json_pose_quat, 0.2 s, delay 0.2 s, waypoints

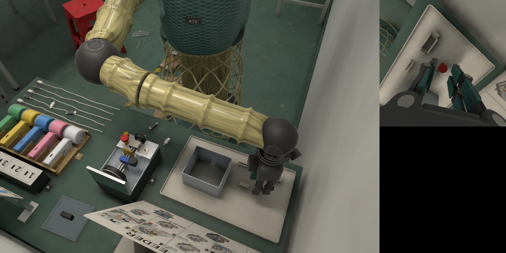R 758 279 71, 0 0 -100, 99 14 0, 34. Base. Camera 1140 167 815, -59 -13 -79, -17 98 -4
{"arm": {"position": [0.758, 0.279, 0.071], "rotation": [0.001, 0.657, 0.754, 0.000], "gripper": 0.034}, "base": [0.000, 0.000, 0.000]}

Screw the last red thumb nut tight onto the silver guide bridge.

{"arm": {"position": [0.758, 0.278, 0.071], "rotation": [0.003, 0.658, 0.753, 0.000]}, "base": [0.000, 0.000, 0.001]}
